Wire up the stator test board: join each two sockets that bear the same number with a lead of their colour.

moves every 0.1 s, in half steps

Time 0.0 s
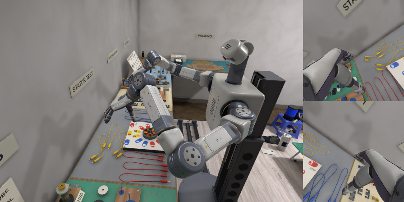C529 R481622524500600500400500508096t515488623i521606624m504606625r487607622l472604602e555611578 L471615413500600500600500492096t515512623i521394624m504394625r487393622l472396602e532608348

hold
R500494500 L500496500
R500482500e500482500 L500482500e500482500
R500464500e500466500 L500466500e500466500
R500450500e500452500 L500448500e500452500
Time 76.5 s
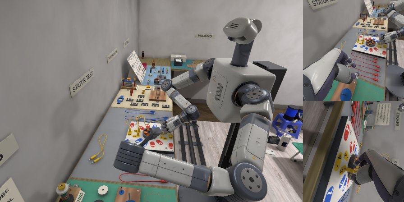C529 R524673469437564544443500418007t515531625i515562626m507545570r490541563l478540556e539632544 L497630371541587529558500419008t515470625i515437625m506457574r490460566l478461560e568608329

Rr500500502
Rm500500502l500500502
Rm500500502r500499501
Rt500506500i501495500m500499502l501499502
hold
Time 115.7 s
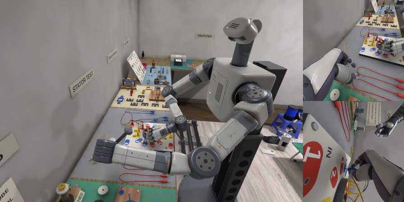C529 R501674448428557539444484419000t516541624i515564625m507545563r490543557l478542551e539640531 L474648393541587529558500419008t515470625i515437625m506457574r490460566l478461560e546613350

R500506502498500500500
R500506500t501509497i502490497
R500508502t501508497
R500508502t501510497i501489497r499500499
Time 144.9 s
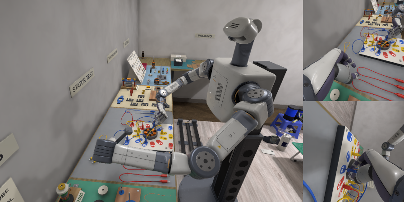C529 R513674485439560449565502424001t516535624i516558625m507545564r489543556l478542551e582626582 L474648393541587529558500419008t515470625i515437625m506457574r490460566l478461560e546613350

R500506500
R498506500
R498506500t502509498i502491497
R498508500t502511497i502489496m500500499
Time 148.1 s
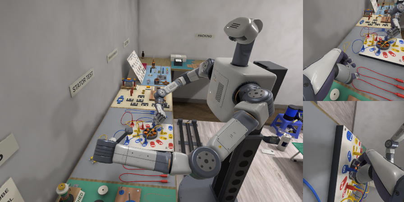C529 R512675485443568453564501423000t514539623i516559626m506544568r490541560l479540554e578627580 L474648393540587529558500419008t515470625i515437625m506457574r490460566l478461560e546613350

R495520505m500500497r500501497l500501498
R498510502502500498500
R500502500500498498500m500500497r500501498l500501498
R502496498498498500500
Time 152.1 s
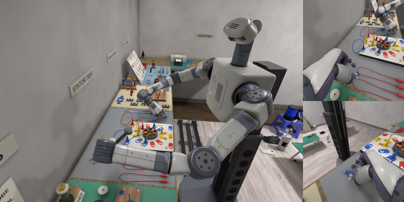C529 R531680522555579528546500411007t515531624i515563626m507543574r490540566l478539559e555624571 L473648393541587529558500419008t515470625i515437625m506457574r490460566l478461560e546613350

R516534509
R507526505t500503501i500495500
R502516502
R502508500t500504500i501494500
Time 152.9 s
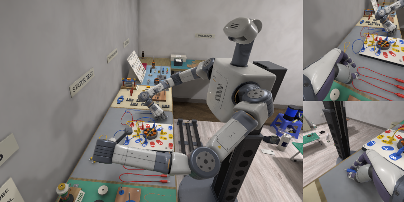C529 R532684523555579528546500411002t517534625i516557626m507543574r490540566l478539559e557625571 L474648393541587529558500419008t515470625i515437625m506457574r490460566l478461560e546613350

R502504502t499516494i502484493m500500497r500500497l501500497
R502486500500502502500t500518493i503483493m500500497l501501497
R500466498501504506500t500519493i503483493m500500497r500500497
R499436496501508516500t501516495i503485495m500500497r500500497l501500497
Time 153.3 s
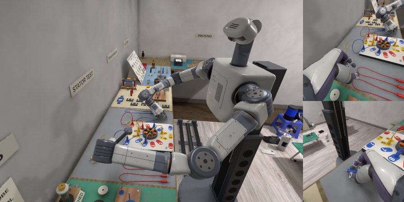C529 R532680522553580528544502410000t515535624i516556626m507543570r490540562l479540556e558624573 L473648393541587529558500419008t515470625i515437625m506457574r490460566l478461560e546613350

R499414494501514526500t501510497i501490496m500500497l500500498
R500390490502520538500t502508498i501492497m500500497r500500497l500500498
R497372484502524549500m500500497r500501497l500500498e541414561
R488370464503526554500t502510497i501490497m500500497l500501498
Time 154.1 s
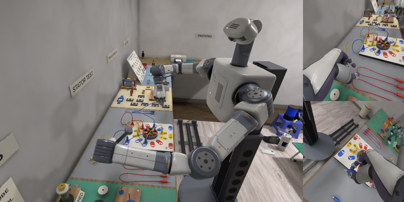C529 R522644502501597523506523403000t516535624i516556625m507544564r490541557l478541552e560608582 L474648393541587529558500419008t515470625i515437625m506457574r490460566l478461560e546614350

R439490374503526554500i503483493r499501499
R440494372504526556500t503518494m500501499
R440494372504526556500r500502499
R440496372503526554500
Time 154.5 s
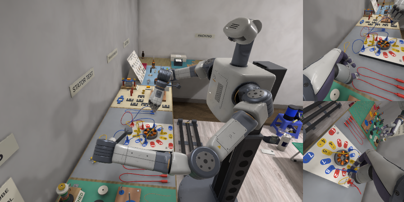C529 R509643477471591528480523405001t516535624i516556625m507545563r490543556l478541551e543617566 L474648393541587529558500418008t515470625i515437625m506457574r490460566l478461560e546613350

R438500372501526555500
R437518376504526556500
R442542388504526556500
R455584422506526556500
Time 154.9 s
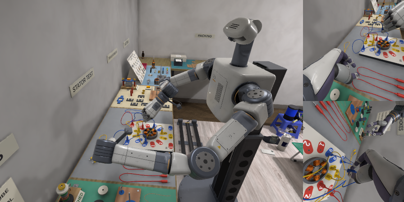C529 R496646455446576537456512411001t516535624i516556625m507545563r490543556l478541551e532626540 L473648393541587529558500418008t515470625i515437625m506457574r490460566l478461560e546614350

R471614457505526552500
R487618488505520544500e537560474
R494598499503514534500e534544487
R497574505e524528497
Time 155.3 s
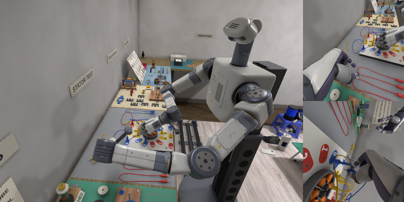C529 R492665452433558546443500418001t516535624i516556625m507545563r490543556l478541551e537637532 L473648393541587529558500418008t515470625i515437625m506457574r490460566l478461560e546613350

R498554502502502508500t502513496i502488496e516520499
R498530502t500511496i502489496
Rt499509497i501492497
hold
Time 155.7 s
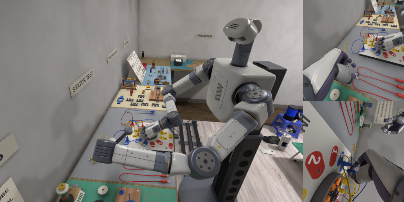C529 R492670452432557547443500418001t516535624i516556626m507545563r490543556l478541551e539639532 L474648393541587529558500419008t515470625i515437625m506457574r490460566l478461560e546614350

Rm500500501r500500501
hold
hold
R500508500493500504500
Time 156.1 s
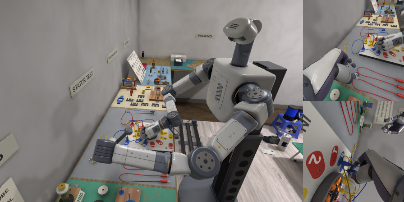C529 R492671452432557547443500418001t515535624i516557626m507545564r490543557l478541551e539639532 L474648393541587529558500419008t515470625i515437625m506457574r490460566l478461560e546614350

R500512500488500509500
R500514502489500508500
R498510500
R498510500498500500500
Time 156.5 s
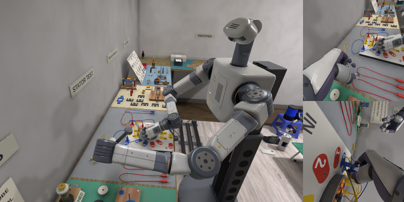C529 R492673452430556543443492418001t515535624i516557626m507545564r490543557l478541551e541641534 L474648393541587529558500419008t515470625i515437625m506457574r490460566l478461560e546614350

R500510500
hold
R500504500
Ri502490497
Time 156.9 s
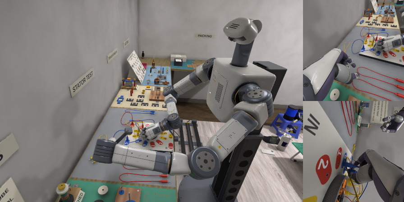C529 R492674452430557543443492418001t514535624i516557626m507545564r490543557l478541551e542641534 L474648393541587529558500419008t515470625i515437625m506457574r490460566l478461560e546614350

hold
Rt502511497i502488496r500500499
R500502502498500502500t502514496i502486495m500500499
R500504502497500505500t502516495i502484494
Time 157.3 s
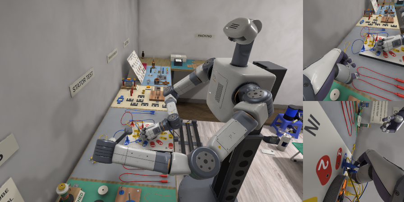C529 R492674452429556543443491418001t514535624i516557626m507545563r490543556l478541551e542641534 L474648393541587529558500419008t515470625i515437625m506457574r490460566l478461560e546614350

R499508504495500505500t502517494i503483493
R498508502t502518494i503482493
R498510502
hold
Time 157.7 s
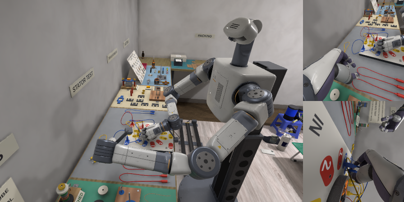C529 R492675452428556541444488418000t513536624i516557626m507545563r490543556l478541551e543642535 L474648393541587529558500419008t515470625i515437625m506457574r490460566l478461560e546614350

R498510502
R498512502
Rt503515495i503483494m500499501r500500501
Rt503508498i502492497m500499505r500500503l500499501
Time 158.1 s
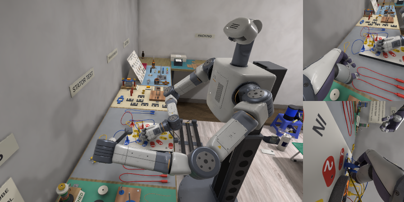C529 R492675452428556541444488418000t513536624i516557626m507545563r490543556l478541551e543642535 L474648393541587529558500419008t515470625i515437625m506457574r490460566l478461560e546614350

Rt502499500i500501499m499498508r500496506l501498506
Rt502496500i500505499m499499509r500497508l501498507
Rt502496500i499504499m499500508l501499506
Rt502496500i499504500m500501507r500500504l500500504
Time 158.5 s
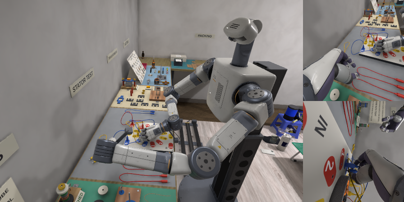C529 R492675452428556541444488418002t513535624i516561625m506543570r490540564l479539558e543642535 L474648393540587529558500419008t515470625i515437625m506457574r490460566l478461560e546614350

Rt502495501i499502501l500500502
Rt503495501i500500501m500501506
R495500505504502491500t503494501i500499500
R491490506510500478500
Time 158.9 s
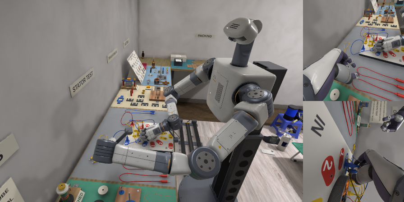C529 R492675452429557542443489418003t514534624i515562626m506543576r490540566l479539560e543642535 L474648393540587529558500419008t515470625i515437625m506457574r490460566l478461560e546614350

R489484506511500475500t503494501
R492486502507498484500t502496501
Rt499501500m500500499
Rt498503500m500500498
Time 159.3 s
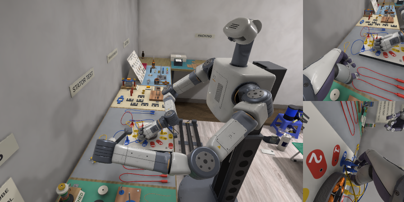C529 R491673453436563544443500418009t516529625i515562625m506544577r490540566l479539560e540639534 L474648393541587529558500419008t515470625i515437625m506457574r490460566l478461560e546614350

hold
Rt499504500i500496500m500500498
Rt500506500i501495500
Ri501495500
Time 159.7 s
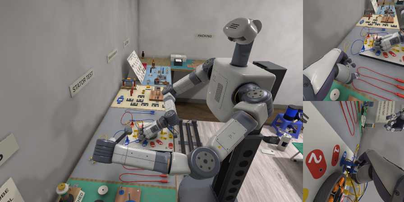C529 R491673453436563544443500418003t515534625i516559626m506544575r490540566l479539560e540639534 L473648393541587529558500419008t515470625i515437625m506457574r490460566l478461560e546613350

Rt500502500i500499500
Rt501514495i502485495m500499498r500500499l500500499
Rt503529488i505471487m500500497r500500497l500500497
R500502500t505540478i508460476m500500497l501500497
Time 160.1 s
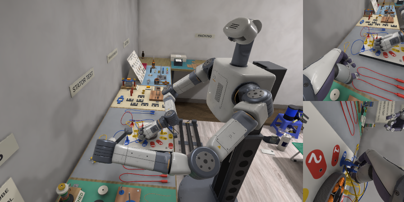C529 R491673453436563544443500418000t515536624i516558626m506544573r490540565l479539559e540639534 L473648393541587529558500419008t515470625i515437625m506457574r490460566l478461560e546614350

R502506502500502498500m500500497r500500497
R505514505i508462477m500500497r500500497l501501498
R508522507499502496500m500500497l501500498e503500504
R506532507501500496500i508461476m500500497r500500497l500500498
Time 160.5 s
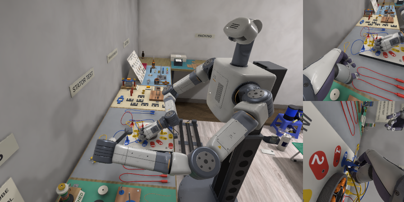C529 R491674453436563544443500418000t514538624i516559626m506544570r490540561l479540555e540640534 L474648393541587529558500419008t515470625i515437625m506457574r490460566l478461560e546613350

R504532507501500494500m500500497r500500497l500500498
hold
R503516505501500496500m500500497r500501498l500501498
R500508502504500499500
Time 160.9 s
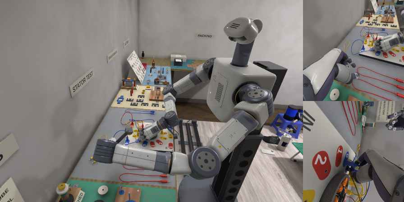C529 R491675453437564544443499418000t513539623i516559626m506544566r490540558l479540553e540640535 L474648393540587529558500419008t515470625i515437625m506457574r490460566l478461560e546613350

R500500500504500501500
R500496498502500502500m500500497r499501499l500501499
R500502500
R503510504500500498500t505536481i508460477
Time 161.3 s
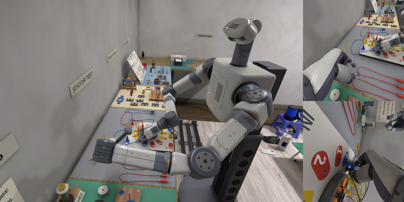C529 R491675453436563544443499418000t515538624i516559626m506544563r490541557l478541552e540640534 L473648393541587529558500418008t515470625i515437625m506457574r490460566l478461560e546613350

R502506502t504530486i507466483m500500501r500500501l500500501
R502500498t502512495i503484493m500499505r501498503l501499504
R499498496502500500500t501496500i500500499m500499510r500499506l501497505
Rt501493500i500504499l501498506
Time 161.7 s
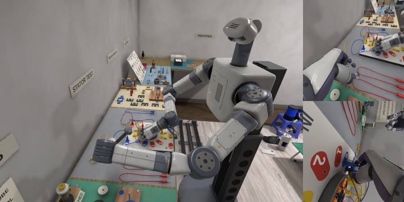C529 R491675453436563545443500418001t515535624i516560625m506543570r490540561l479539556e540640534 L473648393541587529558500419008t515470625i515437625m506457574r490460566l478461560e546613350

Rt500493501i499505500r500500503l500499504
R502498500t500494501i499505500m500500502r500500502
Rt500498500i500502500m500500501r500500502l500500501
Rm500500501r500500502
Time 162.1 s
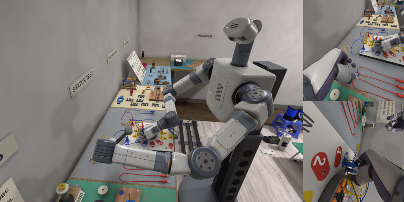C529 R491675453436563545443500418009t515529624i515564625m506543574r490540565l479539559e540640534 L474648393541587529558500419008t515470625i515437625m506457574r490460566l478461560e546613350

Rt500501500i500499500r500500502
R504496497 L511502504500504500500
R514486491 L536504515500512498500
R523468483500498498500 L565506527501524496500
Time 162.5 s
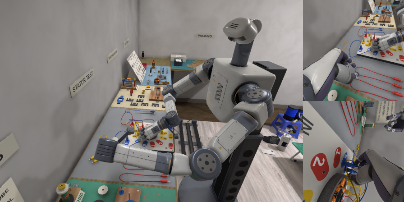C529 R493673452436563545443500418008t515530625i515563625m506543574r490540566l479539559e540640533 L478648395543586527554500416008t515470625i515437625m506457574r490460566l478461560e547614350

R527442482496496493500 L594510539503534493500e532520477
R521416492491496486500 L612512546502540491500
R510392510486494474500e470458523 L621516550502542489500
R497388542485490468500e473444555 L619526550502544489500
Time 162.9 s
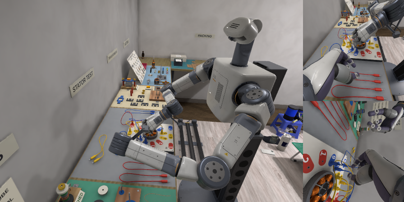C529 R497656451443573538446501416008t515530625i515563625m506543574r490540566l479539559e537636534 L500651403553584515530499405008t515470625i515437625m506457574r490460566l478461560e554619345

R483408583482488465500e494436599 L614548545504544489500
R475442616482490463500 L596570539504542491500
R473468634482490463500 L571594528502542491500
R474484638482490463500 L545600519502536491500
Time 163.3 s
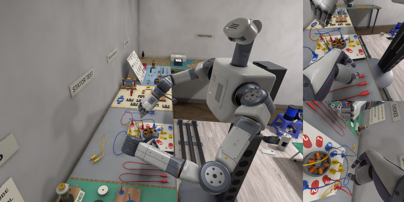C529 R493646469457587526452503412008t515530625i515563625m506543574r490540566l479539559e540624556 L516662409559581502505499400008t515470625i515437625m506457574r490460566l478461560e558627347

R473492641482490463500 L526594509501526494500
R471494641480490461500 L517568503501514496500
R472494639480490463500 L506534501500506500500
R474494638480490463500 L504512499
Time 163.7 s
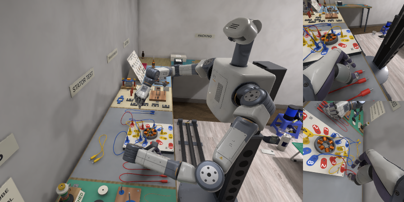C529 R488645499481598511460503408008t515530625i515563625m506543574r490540566l479539559e554611578 L520677410561579495492500400008t515470625i515437625m506457574r490460566l478461560e557632352

R475498634482490465500
R476504618483490469500
R481516592489492478500
R489522562493496487500
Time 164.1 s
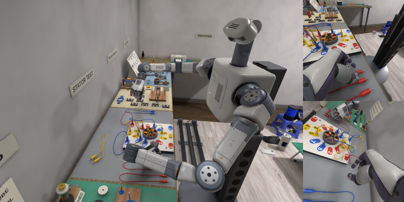C529 R484647521499600500466500406008t515530625i515563625m506543574r490540566l479539559e561606583 L520677410561579495492500400008t515470625i515437625m506457574r490460566l478461560e557632352

R496516529
hold
hold
hold
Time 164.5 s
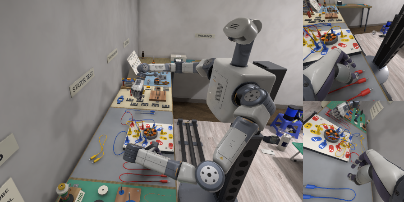C529 R484648523500600500466500406008t515530625i515563625m506543574r490540566l479539559e562607583 L520677410561579495492500400008t515470625i515437625m506457574r490460566l478461560e557632352

hold
L510516500
L520532500500502500500e513506495
L522540497
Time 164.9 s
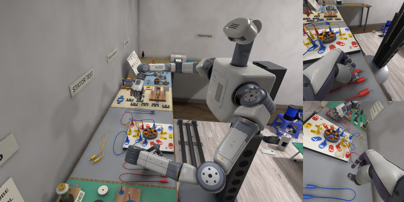C529 R484648523500600500466500406008t515530625i515563625m506543574r490540566l479539559e561606583 L523680410561579495491500400008t515470625i515437625m506457574r490460566l478461560e558633352

L514532497t500493500i500505500
L506522499
L502512502t500493500i500505500
Lt499493499i500504500
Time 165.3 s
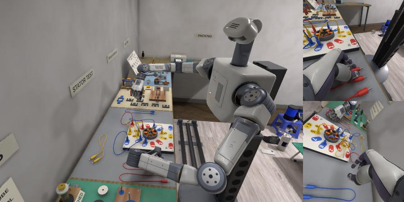C529 R484648523500600500466500406008t515530625i515563625m506543574r490540566l479539559e561606583 L524684410561579495491500400002t517466626i516441626m506457574r490460566l478461560e559633352

Lt499494498i501505499
Lt499487495i502511496m500500497r500500497l501500498
Lt500482493i503516493
Lt500481493i503516493m500500497r500500497l501500497
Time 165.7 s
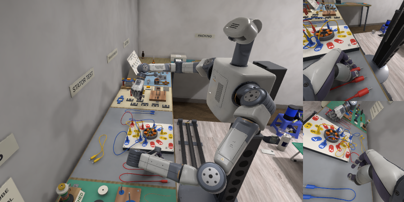C529 R484648523500600500466500406008t515530625i515563625m506543574r490540566l479539559e561606583 L524684410561579495491500400000t517464625i516443625m507456572r490460564l479461558e559634352

L502494500i503516493m500500497r500500497l501500497
L502476502501500504500m500500497r500500497
L503450504503502516500t500484494i502514495m500500497r500500497l500500498
L505424503507504531500t501489497i500508498m500500497r500500497l500500498
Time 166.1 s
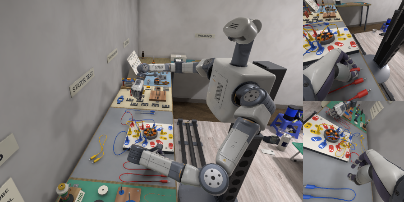C529 R484648523500600500466500406008t515530625i515563625m506543574r490540566l479539559e561606583 L524678410556583495490500400000t515464624i517443625m507456568r490460560l479461555e560632350

L505406505512506547500t502491497i500507498m500500497l500500498
L504396507514506556500m500500497r500499498l500499498
L500394518515508560500t502490497i501510497m500500497r500499498l500499498
L499398535513508561500t502491497i501508497e518466461
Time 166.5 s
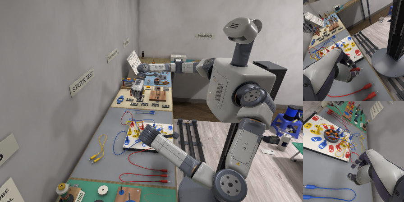C529 R484648523500600500466500406008t515530625i515563625m506543574r490540566l479539559e561606583 L523659413521598501485504401000t515464624i516442626m507456564r491459558l479460552e567626339

L498418558513508561500t502490497i501510497m500499498r499499499l500499499
L499440580515508560500t502488496i502512496r499499499l500499499
L497462595515508562500t502486495i502513495
L499480602515508560500t502484495i503515495r500499499l500499499
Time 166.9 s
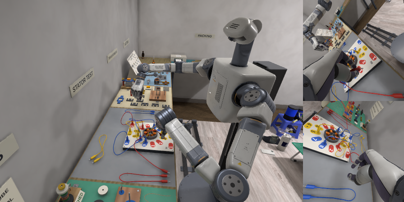C529 R484648523500600500466500406008t515530625i515563625m506543574r490540566l479539559e561606583 L521647429479597510477505403000t516464624i516442625m507455563r490459557l478459551e567625338

L499498602515508562500t502483494i502516494r500498499
L499516600515508562500t503482493i503517493
L499544584515506562500
L501576561515506562500
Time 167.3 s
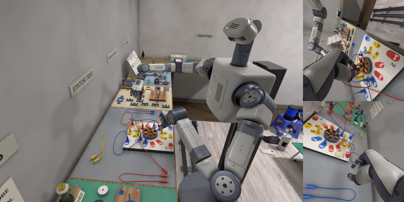C529 R484648523500600500466500406008t515530625i515563625m506543574r490540566l479539559e561606583 L519651448443579521471504404000t516463624i517443625m507455563r490457556l478458551e569634344

L503594534512508557500
L507596513510506549500
L506582501507504535500
L506564499504502518500
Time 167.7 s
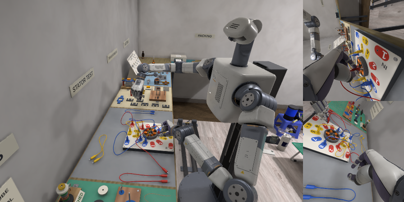C529 R484648523500600500466500406008t515530625i515563625m506543574r490540566l479539559e561606583 L519666451424559527467501406000t516464624i517443625m507455563r490457556l478458551e584643344

L502540498t502485495i502514495
L500520500t501490497i500509497
L500506500t501492498i500507498
hold
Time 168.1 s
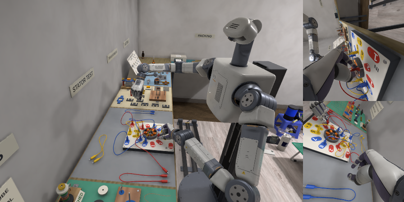C529 R484648523500600500466500406008t515530625i515563625m506543574r490540566l479539559e561606583 L519671451423557528466500406001t516464625i516442626m507455563r490457556l478458551e586644344

hold
Li501508497r500500501l501500501
L500502498500500498500
L500506498499500494500
